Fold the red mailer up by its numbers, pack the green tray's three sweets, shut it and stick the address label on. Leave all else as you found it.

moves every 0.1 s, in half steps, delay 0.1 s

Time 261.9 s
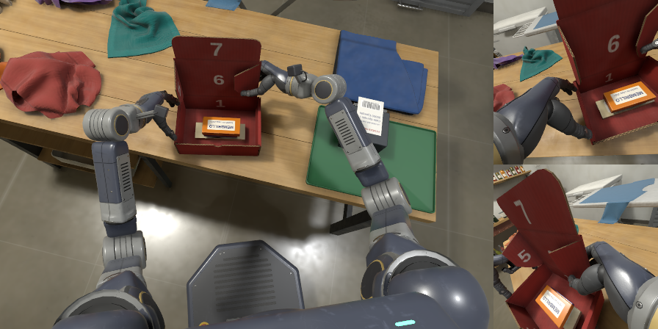C571 R502673366421558479475500597015t515536622i521566624m504567624r488566622l472568609e588669288 L454683346539592500505498400089t516506625i523401625m506402625r490459566l478461560e434682257

Rt502510497i500494498m500495499r500496500l500497500 L498500501500500500500t495497500i499503500m500501500
Rt502510497i500493498l500497500 Lt499493501i500504501m500503500r500500499l501500499
Ri500493499m500497500 Lt503491501i501505501m500505500r500500497l501500497
Rt501508497i500493499m500497500r500498500l500498500
R500498496t502510497m500497500l500498500 Li500503500r500500497l501500497
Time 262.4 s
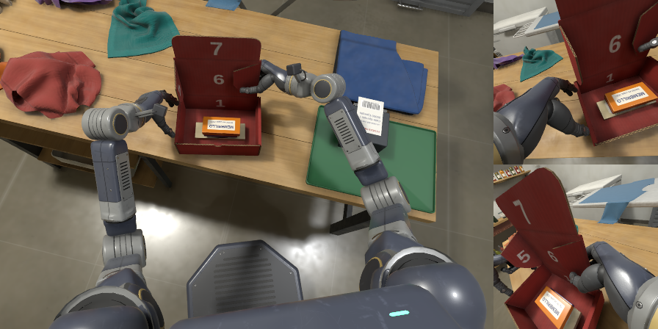C571 R502673367421558480475500597007t515540621i521562624m504562623r488563622l472565609e588669288 L454683347539592501505498400077t513497625i524404626m506406625r490460563l479461557e434682257

Ri499493498m500497500r500497500l500497500 Lt502498500r500500497l501500498
Rt501503500i500496500m500499501 L503502497t502501500i500501500m500498500l500500498
Rt501497501i500499500m500501501l500498500 L506514493496500502500t502504500r500500497l500500498
R501500497500498500500t501495501 L508528490495500503500t502505500i500499500m500497500r500499498l500499499
R499502498t501499500i500498499m500500501r500498500l500498500 L509532491r500499500l500499500
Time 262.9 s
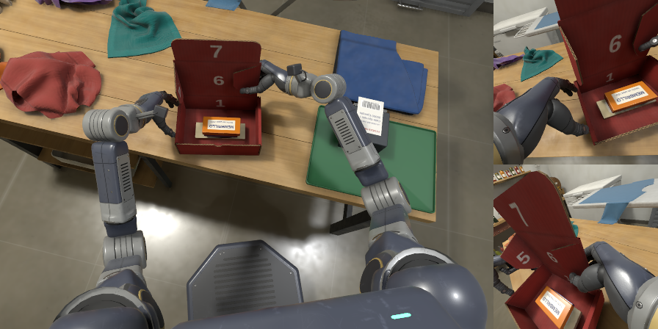C571 R502673366421558479474500597010t515537623i521563625m504561625r488560622l472561609e588669288 L454684346538593502506499400080t513498625i525402625m506405625r490459559l479460554e435682256

Rt501507498i500495499m500498499 L510530493492502502500t502504499m500498500r500499502l500500501
Rt502516495i500492498m500496499 L510528498l500500502
Rt503521492i499488497m500494498 Lt502504499r499500502l500501502
Rt503520492i499488496m500494498 Li498502501r499501502l500500502
Rt503522490i499485495m500493497 Lr500501502
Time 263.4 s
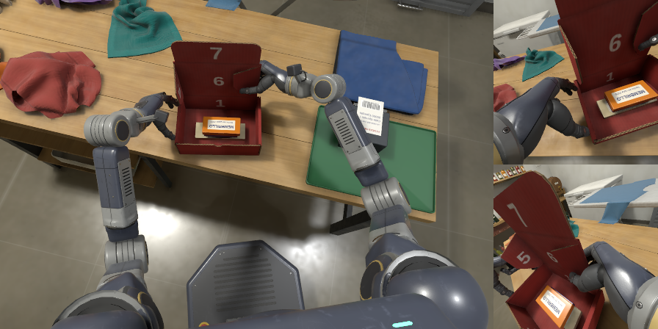C571 R502673366421558479474500597005t515541622i520561625m504560625r488558622l472560609e588669288 L454684346538592504507501400084t513501625i525401625m506403625r490459563l478460557e435683255

Rt502518492i500487496m500495498 Ll500500501
Rt502520491i500486495m500493497r500498500l500498500 Lm500499500r500500501l501500501
Rt503521490i500485494 Lr500500501
Rt503522490
Rt502520491i499486495r500496498
Rt502522490i499485495 Ll500500501
hold
Rt503524488i499484494m501493497
Rt503527486i499482493m501492497r501496498
Rt502522489i499485494m501493497r501497499
Lr500500501
Rr500497499
Rt502517493i500488496m500495498r500498499
Rt501507497i500495498m500498499r500499500
Rt500499500i500501500m500501500r500501500
Rt500498500i500502500m500502500r500502500l500502500
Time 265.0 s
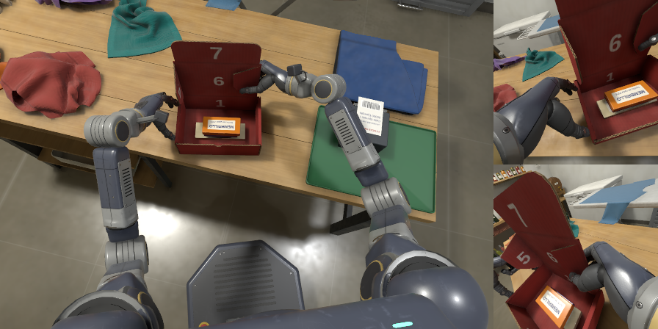C571 R502673366421558479474500597006t515539622i520562625m504560625r488557622l472558609e588669288 L454684346538592504507502400085t513501625i525401626m506402625r490460565l479460559e435683255

Rt500500499i500501500m500501500r500501500l500501500
R504502498t500499500i500501500m500501500r500502500l500503500
R507504497t500498500i500503500m500503500r500503500l500504500
R509506496t500490501i500507500m500507500r500507500l499510500
R511506495t499490501i500505500r500507500l500507500
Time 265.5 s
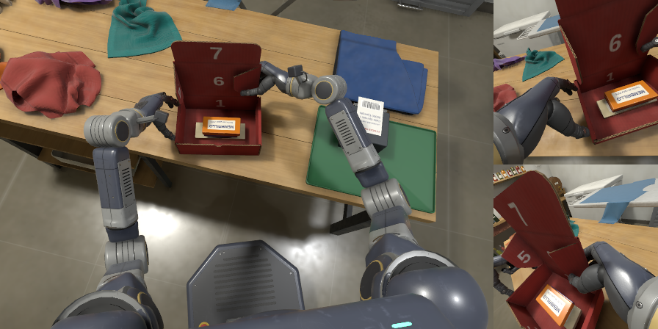C571 R503674365421558479474500597018t515533623i521567625m504565625r488562622l472564609e589669287 L454684346538592504507502400085t513501625i525401626m506402625r490460565l479460559e435683255

R513502494t499486501i500508500m500508500r500509500l501509500
R513500494t500489501i500503500m500503500l501505500
R514500496t500488500i500505500m500504500r500506500l500507500
R515500495t501491500i500502500m500503500r500505500l500505500
R515498495t501492499i500503500m500504500r500505500l500505500
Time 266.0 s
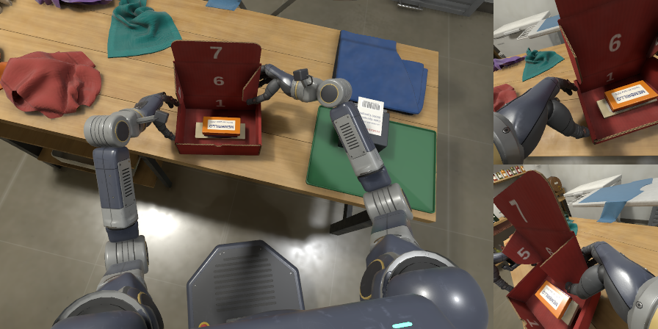C571 R506674364421558479474500597045t515515624i521576625m504573625r488573622l472575609e590671285 L454684346538592504507502400085t513501625i525401626m506402625r490460565l479460559e435683255

R518496496t500498500i500502500m500505500r500505499l500505500
R525496497t500502500i500503500m500504500r500505499l500505500
R531496501t500501501i500504500m500505500r500505500l500505500
R539494504i500504500r500504500l500504500
R545490508i500502500m500503500r500503500
